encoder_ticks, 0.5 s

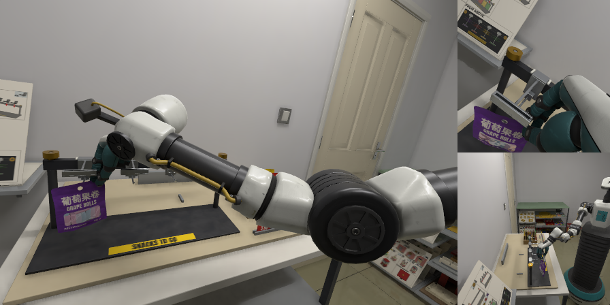R joints 60 -1 47 -22 -57 45, 765 -264 1027, 33 8 -94, 78 -59 22, 0, tips 16 41 124, 24 53 126, 6 54 125, -10 43 56, -22 41 51. Torso joints 370. Base. Camera 429 104 1230, 16 -96 -24, -97 -20 14
2726,2034,2583,1799,1396,2559,0,16,41,124,24,53,126,6,54,125,-10,43,56,-22,41,51,370,0,0,2048

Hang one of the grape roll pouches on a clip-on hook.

2767,2039,2507,1781,1399,2609,0,18,58,117,22,45,123,6,47,121,-11,43,56,-21,41,51,370,0,0,2048
